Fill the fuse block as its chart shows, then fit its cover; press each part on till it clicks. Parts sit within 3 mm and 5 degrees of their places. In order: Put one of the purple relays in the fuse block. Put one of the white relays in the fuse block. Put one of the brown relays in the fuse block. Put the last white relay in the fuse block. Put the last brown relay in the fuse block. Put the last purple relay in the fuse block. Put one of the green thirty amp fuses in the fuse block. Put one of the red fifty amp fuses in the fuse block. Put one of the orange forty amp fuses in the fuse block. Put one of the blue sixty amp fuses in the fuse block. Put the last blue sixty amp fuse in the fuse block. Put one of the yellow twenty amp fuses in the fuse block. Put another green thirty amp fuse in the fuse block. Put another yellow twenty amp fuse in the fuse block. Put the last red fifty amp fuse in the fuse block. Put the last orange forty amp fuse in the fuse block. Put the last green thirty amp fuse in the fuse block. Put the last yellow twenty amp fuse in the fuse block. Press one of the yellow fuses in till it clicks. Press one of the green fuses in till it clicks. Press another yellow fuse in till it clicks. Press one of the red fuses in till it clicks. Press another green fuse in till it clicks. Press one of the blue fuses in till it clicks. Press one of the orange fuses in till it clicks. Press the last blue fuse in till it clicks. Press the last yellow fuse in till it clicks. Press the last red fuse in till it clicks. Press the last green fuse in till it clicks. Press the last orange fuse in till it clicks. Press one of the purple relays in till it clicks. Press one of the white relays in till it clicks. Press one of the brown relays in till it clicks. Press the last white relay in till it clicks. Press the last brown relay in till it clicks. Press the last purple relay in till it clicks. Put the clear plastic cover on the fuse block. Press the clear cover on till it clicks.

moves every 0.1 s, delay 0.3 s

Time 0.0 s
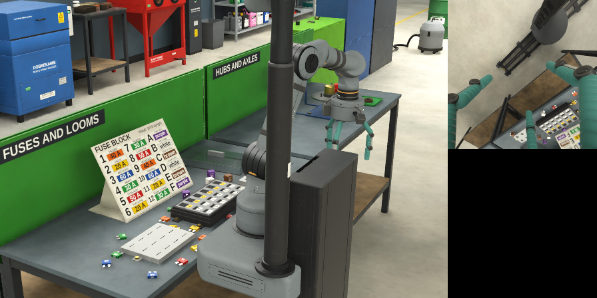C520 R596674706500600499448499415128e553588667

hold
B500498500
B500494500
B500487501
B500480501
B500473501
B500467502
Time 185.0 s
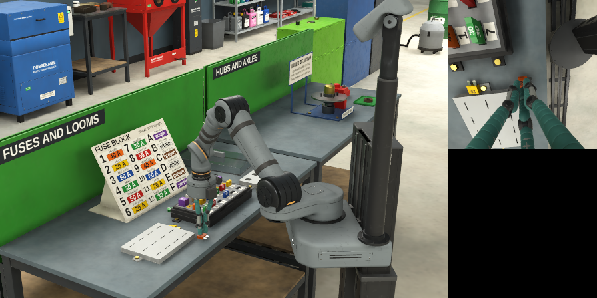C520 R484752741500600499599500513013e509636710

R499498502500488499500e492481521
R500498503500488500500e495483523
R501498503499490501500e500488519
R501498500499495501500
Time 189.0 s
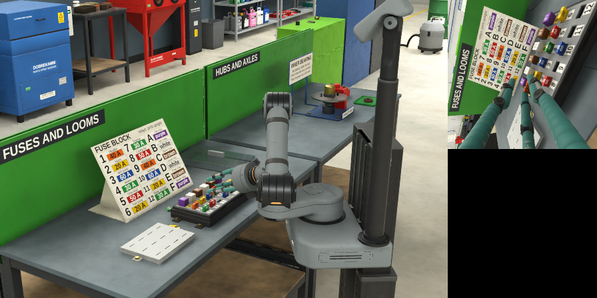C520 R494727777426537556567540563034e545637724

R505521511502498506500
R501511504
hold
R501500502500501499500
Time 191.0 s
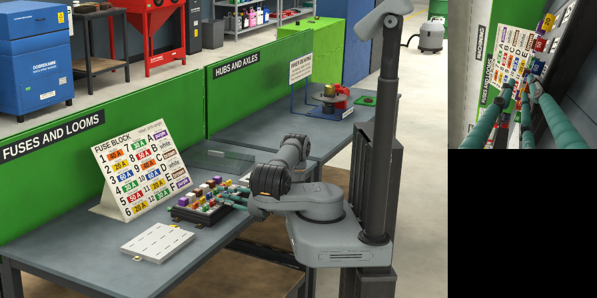C520 R501742790414503551545551573034e563681752

R500497500
R500491501
R500485501
R500482500
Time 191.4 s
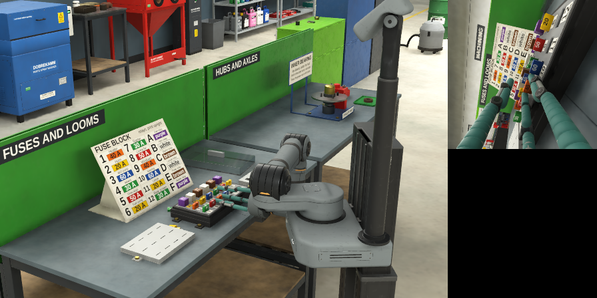C520 R501743790414504551546551573040e564681752

R497480501492503501500
R491476504474509504500
R485476506461514507460
R482482506458518509500
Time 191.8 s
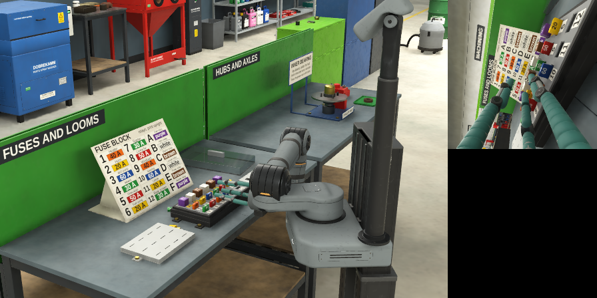C520 R501736791415506552547552571040e563675751

R481489507459521511500
R481494506461524512500
R480496505463526514500
R480498503464528515500
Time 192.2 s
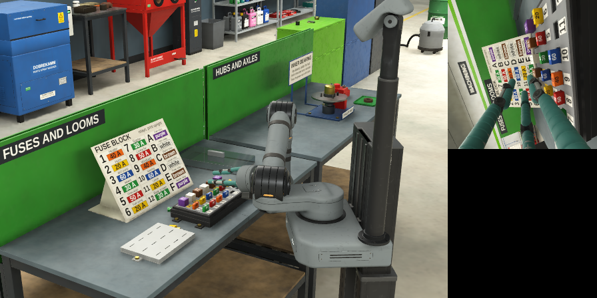C520 R494728793426529560550584520028e550650744

R480500503465530515500
R481501503466532515500
R480502502467533516500
R480504500468534516500
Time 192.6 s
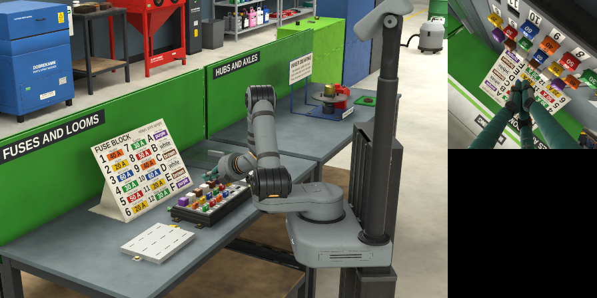C520 R486726795443551564526585455002e532633732

R480505500469535515500
R480506500471536514500
R479508499471537514500
R478510497472538513500
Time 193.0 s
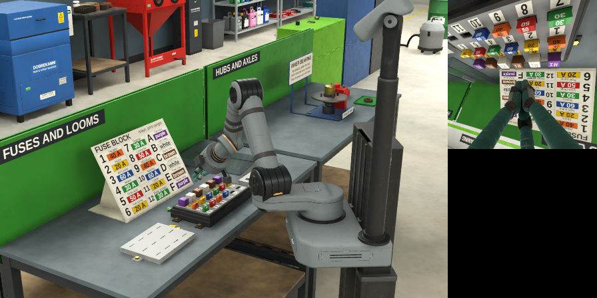C520 R477727796461571559476554419002e520626723

R478512497473538511500
R481513497474539508500
R482515499475540506500
R484518500475541504500
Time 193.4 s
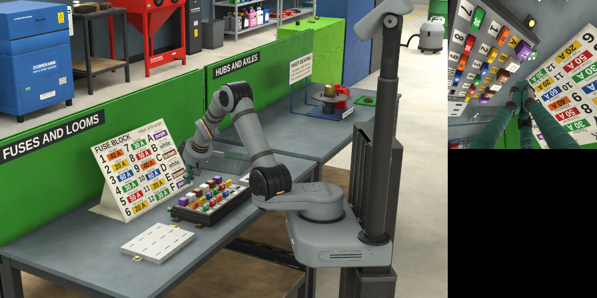C520 R468731795475587543426511434002e512629724

R486519499477540501500
R487521499479540498500
R490523500483535496500
R493525501489524497500
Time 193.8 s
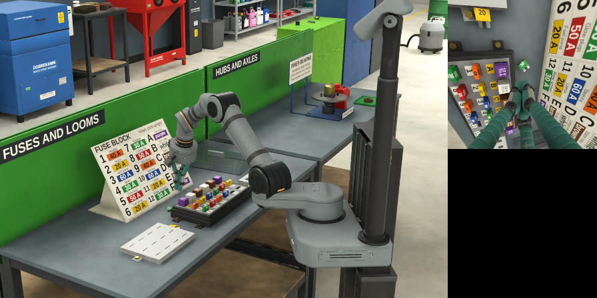C520 R461737795489597519401491489002e503640735

R496520500494513499500
R498509499498505500500
hold
R499499500500500500500
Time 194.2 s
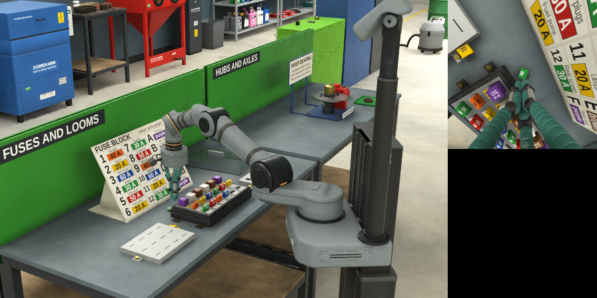C520 R457748795499600501406499535002e495658750

hold
hold
R496505500
R493511500500501499500
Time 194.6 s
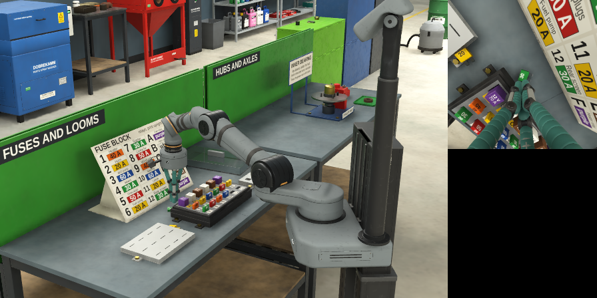C520 R457749795499600500407499537002e495661752

R493516500
R495517501501500499500
R497512500501500500500
R498507500
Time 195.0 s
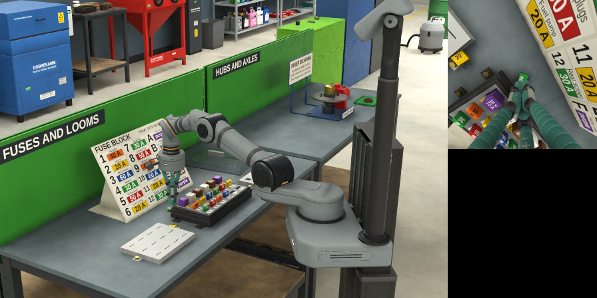C520 R455752795500600499407501538002e493664753

R496504504
R491504508
R488504511
R490503510
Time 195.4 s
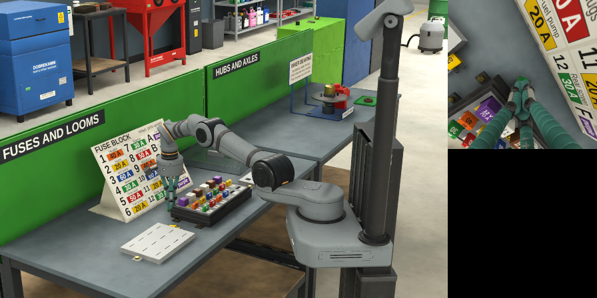C520 R454755795501600500408500538002e492668753

R495500505
R498495501500500500539
R498488497
R497483494
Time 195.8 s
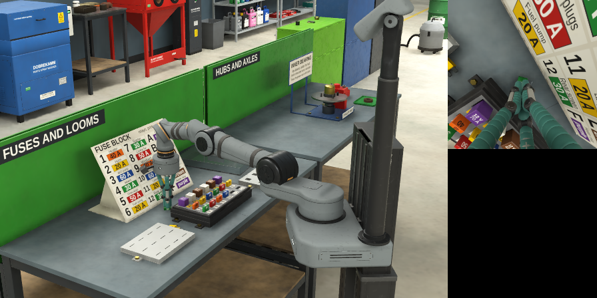C520 R450755799501600500408501538002e492677758

R498486493
R498490493
R499495495
R500499498501500500500
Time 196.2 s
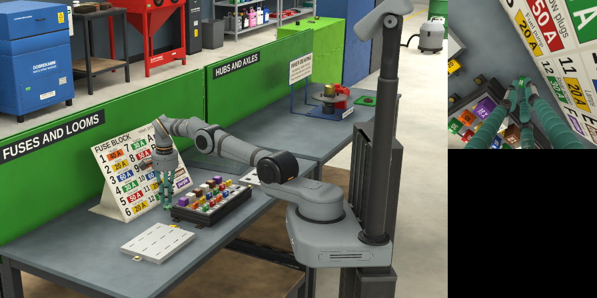C520 R449750797501600500408501538020e492676758

hold
hold
R502505499
R504510496
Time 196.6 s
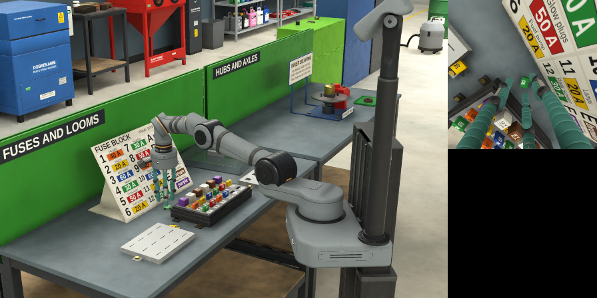C520 R448749796501600501408500538045e491670755

R504514495
R503516497
R502514499
R501509500500500500460
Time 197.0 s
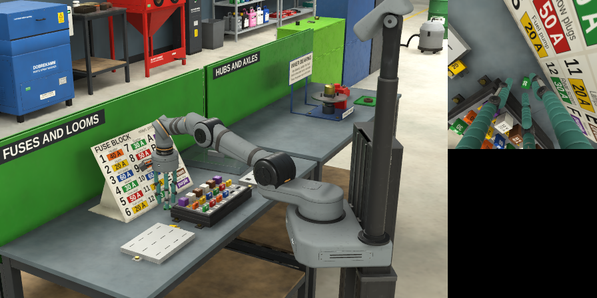C520 R450752795501600501408500538045e491668754

R500505500500500500460
R500503500500500500460
R499502501500500500462
hold
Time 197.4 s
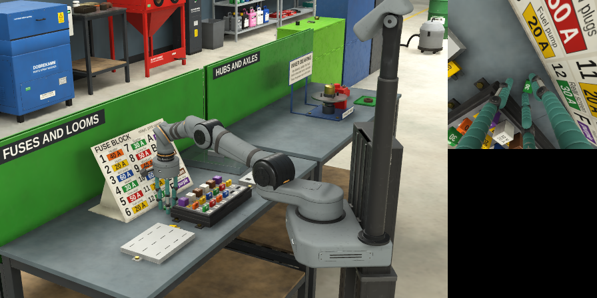C520 R450757794501600501408500538041e491669753

hold
hold
hold
hold
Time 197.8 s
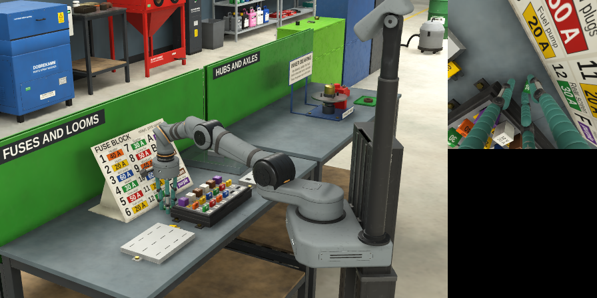C520 R450757794501600501408500538034e490670753

R500488500500501501500
R501473500501504502500
R504463501503512507500
R509461503505520513500
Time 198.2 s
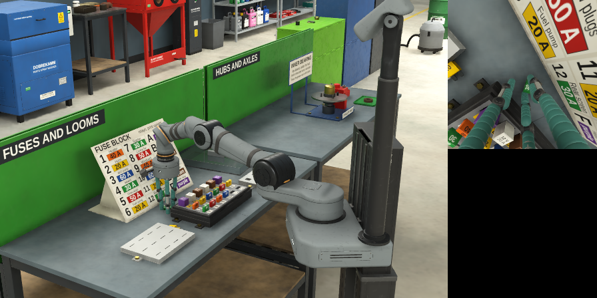C520 R450757794501600501408501538034e490670753

R514462505505526517500
R521467508504531521500
R528473512503534524500
R536479515500534527500
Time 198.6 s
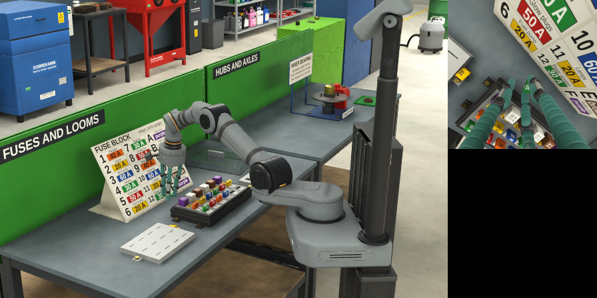C520 R452741795487599508419485557034e496654747

R540485517497533529500
R542490519495532530500
R542494519493529531500
R543496519490527533500
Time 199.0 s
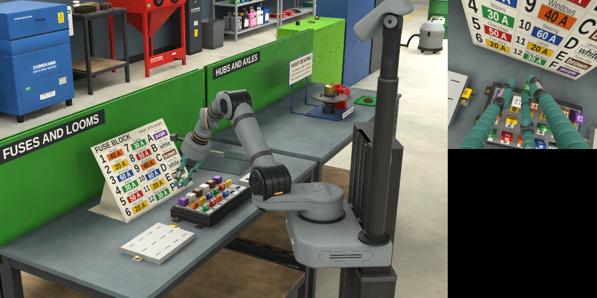C520 R465730799458588524466461586034e513638735

R544497520488525536500e547530507
R545498520487522537500e547535515
R546499520486520538500e545535523
R546500520484517539500e544541529
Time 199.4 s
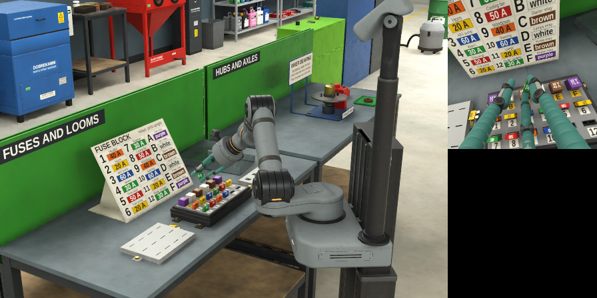C520 R482728807434565537523470593034e532642733

R546504519483512540500e544552530
R548507519482508539500
R545513517484505533500
R532520512490503521500
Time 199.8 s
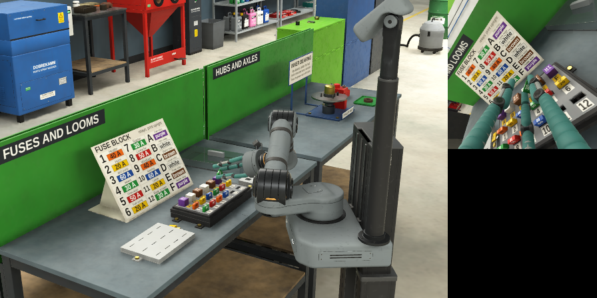C520 R502728815418531547553514583034e551657741

R517521506496501510500
R505512501
R501504500
R499501500499500499500
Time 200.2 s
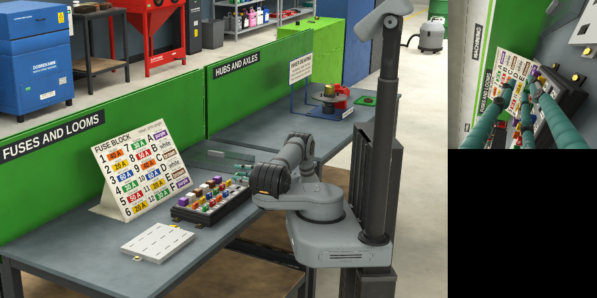C520 R518734821413505549545550574034e567680753

hold
R500500500500500500500
hold
hold
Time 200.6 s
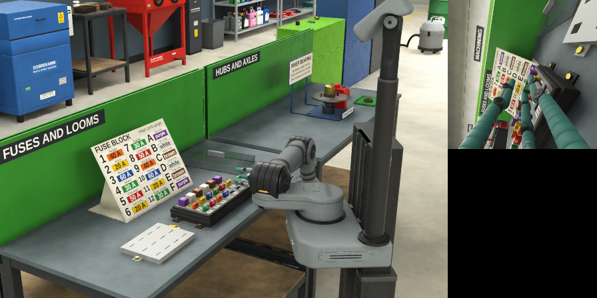C520 R519736821413505550545551573034e568684754

R500506500500501501500
R500511500500502501500
R500512500
R500510499
R501510499
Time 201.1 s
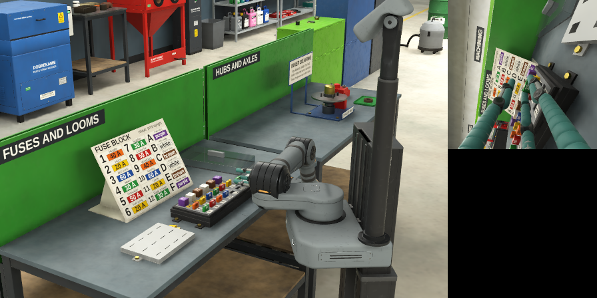C520 R519738821414504550545551573034e568685754

R502510500
hold
R501504499
hold
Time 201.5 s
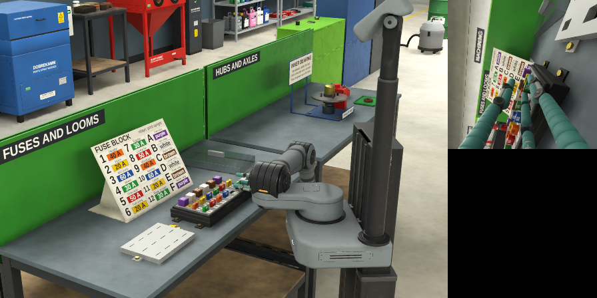C520 R519742821414504551546551573034e568689755

hold
R501502499499500499510
R501502499499500499506
hold
hold
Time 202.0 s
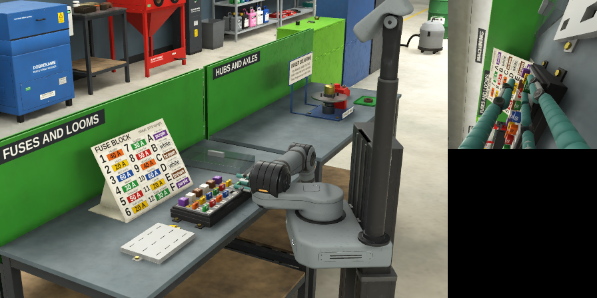C520 R519742821414503551545551573034e568691755

R500496500
R500490501
R500485501
R500483500
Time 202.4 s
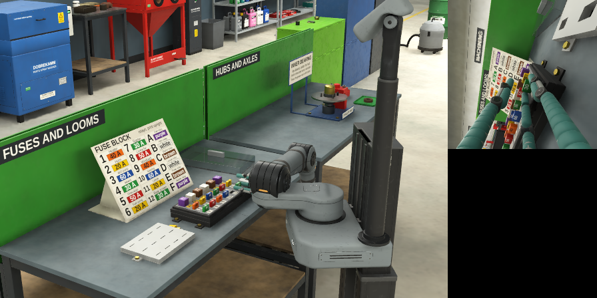C520 R519743821414504551545551573040e569691755

R491484490499500495500
R474489472498499488500
R461492459496499480460
R457495455494498473500
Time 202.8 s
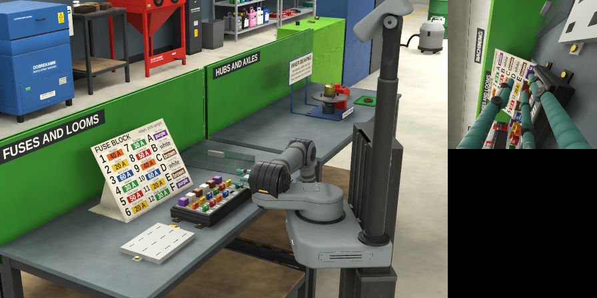C520 R519737821414504551546551573040e568685754

R456497455492496468500
R456500455491494467500
R456501454490493468500
R459501456490493470500
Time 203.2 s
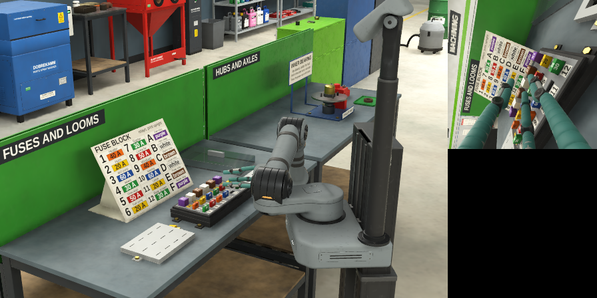C520 R505733806418530549558541571034e557660743

R465501463492494474500
R472501472493495479500
R477501478494495483500e471483494
R480502481494495486500e477487498
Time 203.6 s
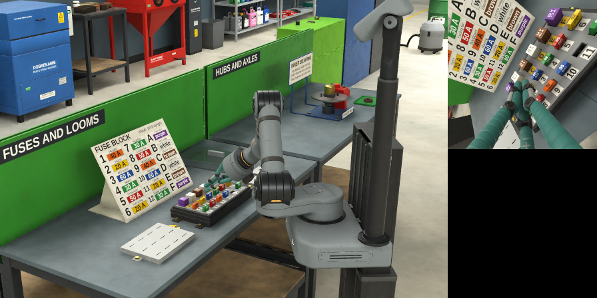C520 R487734786438570536566521572002e535634725

R479502479494495487500e478490501
R479503479494496487500e478494503
R479504479494496487500
R480505479493495487500
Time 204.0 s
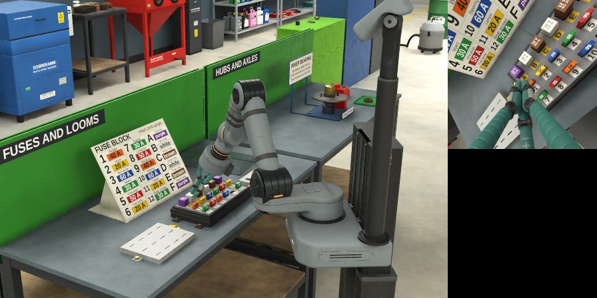C520 R476734775458587525564509576002e522625721

R480507477493495486500
R476516473492495484500
R471525467491493482500
R478528475493495487500
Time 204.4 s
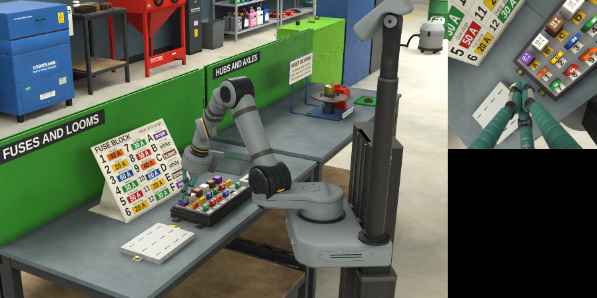C520 R468736766476596514560503580002e512625721

R489526487497498494500
R498515496
R500505499
hold
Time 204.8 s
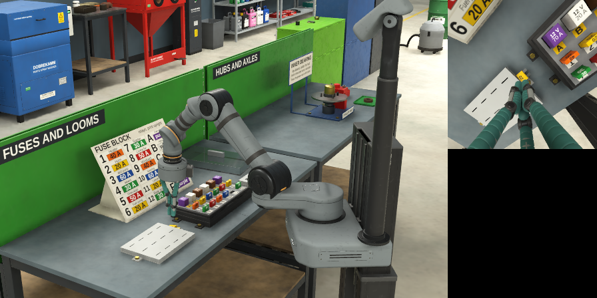C520 R457745755499600502554499584002e495636723

hold
R502505505499500500500
R504510509498501499500
R504515509
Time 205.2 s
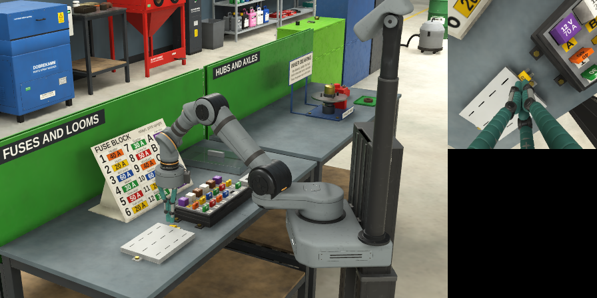C520 R457749754500600501554499584002e493639724

R502516505500501500500
R501512501
R500508500500501500500
R497508504500504500500
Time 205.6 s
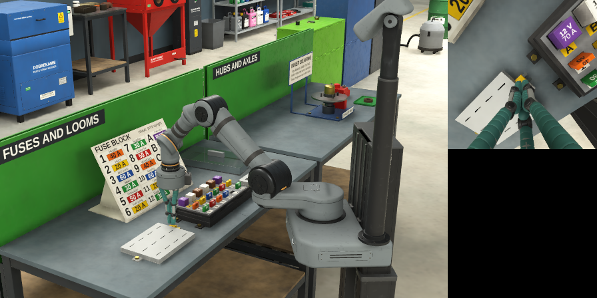C520 R458753757501600499554500584002e492642727

R493508508500508500500
R489507514501514500500
R485506518501519500500
R484503519500519500500e494524504
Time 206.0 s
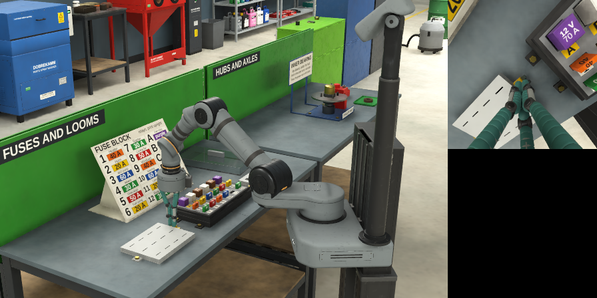C520 R458754757501600499557500582002e491644729

R485503519500518500500e495537496
R488503515501516500500e497543490
R491503511501513500500e498538493
R495501507501508500500e499523496
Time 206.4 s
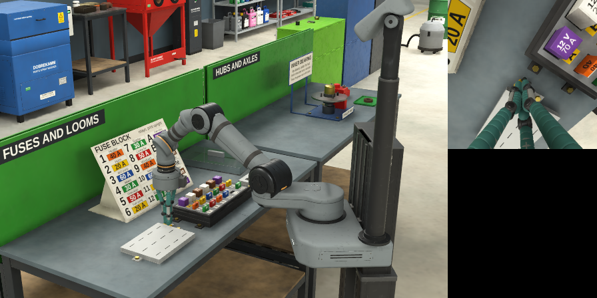C520 R453755764501600499575500566002e489651732

R498496504501503500540e500508497
R499492501501495500540
R497489500501486500540
R496489499500473500538
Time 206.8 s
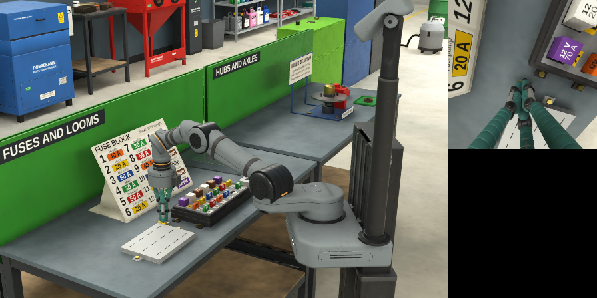C520 R449755769501600499586500551002e488665730

R495491499500460500500
R494493499501452500500
R495494498501450499500
R496495498500458499500
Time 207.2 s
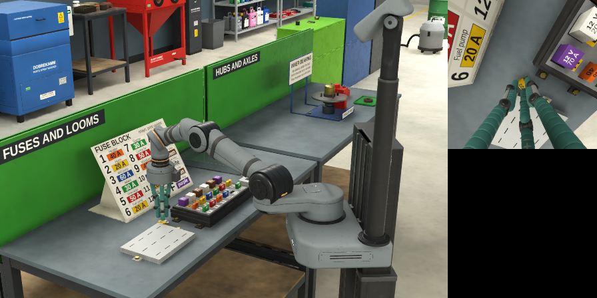C520 R448752769501600499573500568023e488663729

R498497499500470500500
R499498500500482500500
R499499500500493500500
hold
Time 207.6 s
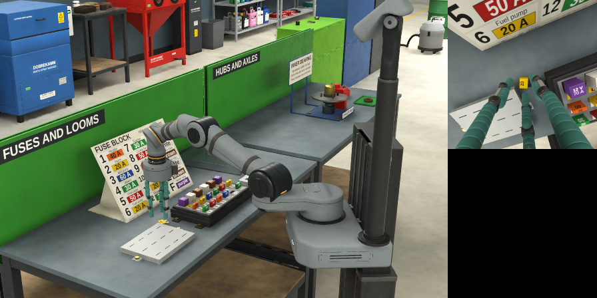C520 R445749768502600500513499599044e486659730

hold
R500500500500500500500
R499501496500499500500
R498503493500498500500
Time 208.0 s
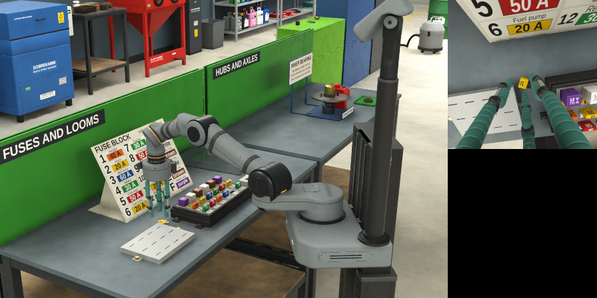C520 R445749768502600501497499600044e486659730

R498507491500498500500
R499511493
R499514496500499500500
R499514498
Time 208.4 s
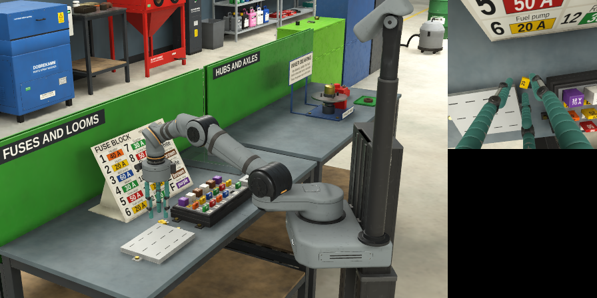C520 R445749766502600501495500600044e486659729

R500512499
R500508500500500500460
R500504500500500501460
R500503500500500501460
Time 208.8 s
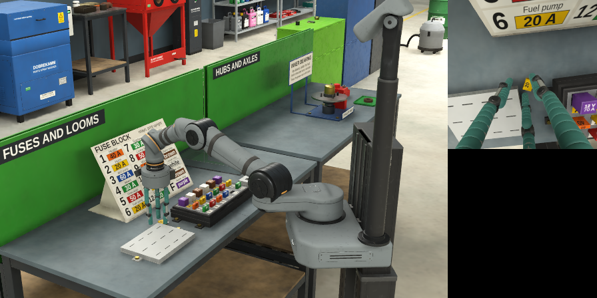C520 R444755764502600500494500600044e485661728

R500501500500500500461
R500501500
R500501500
hold
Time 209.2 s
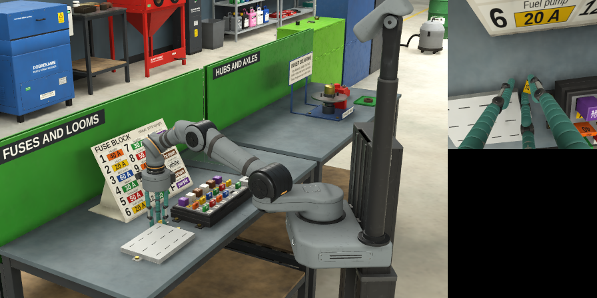C520 R444757764501600500494500600035e485662728

hold
hold
R500487500
R501472501501502502500
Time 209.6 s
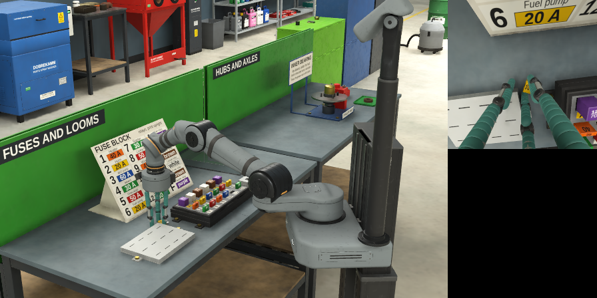C520 R444757764501600500494500600034e485662728

R507457505505507509500
R515450510508513516500
R525452517509517522500e551452472
R533462523508519525500e557458475
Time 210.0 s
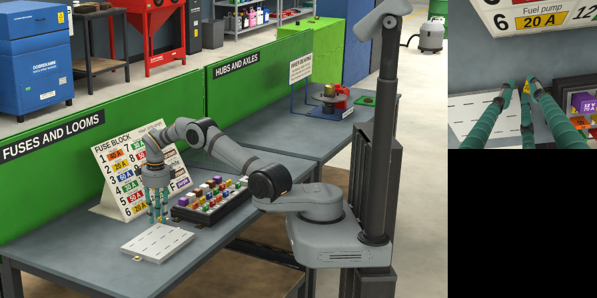C520 R444751765500600501495499600034e486658727

R538475528506519525500
R538485528505517523500
R538491527504516523500
R538495526503515523500
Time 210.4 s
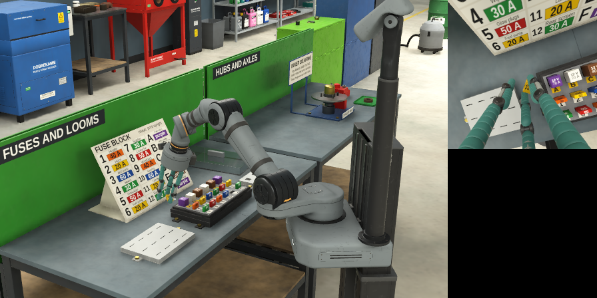C520 R454732771471594517520489597034e507639715

R539498526502513524500e544517505
R540499528501512526500e543519513
R545500533500513531500e544524524
R549500535500512535500e543532537
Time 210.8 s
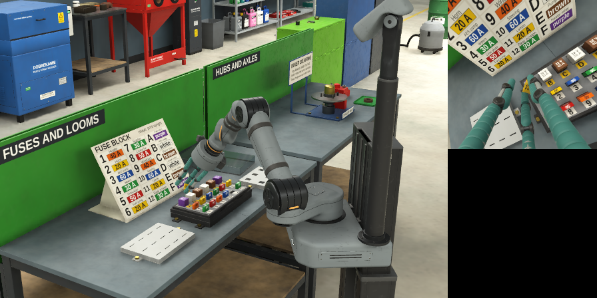C520 R469728781445578531545496589034e527639712

R552500538499511537500e543545547
R551503537498508536500e541554551
R551509536498505534500e540563553
R544514530498503527500
